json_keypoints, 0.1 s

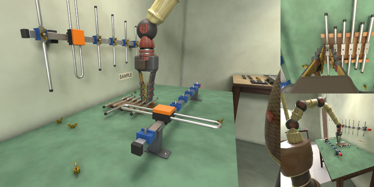R 664 67 58, 0 0 -100, 99 -10 0, 18. Base. Camera 427 669 246, 39 -88 -26, -92 -40 0
{"arm": {"points": [664.0, 66.9, 177.6, 645.7, 69.3, 57.5, 683.2, 65.4, 57.7]}, "base": [0.0, 0.0, 0.000]}

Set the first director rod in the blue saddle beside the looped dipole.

{"arm": {"points": [664.0, 65.9, 174.9, 645.7, 68.2, 54.8, 683.3, 64.4, 54.9]}, "base": [0.2, 0.2, 0.000]}
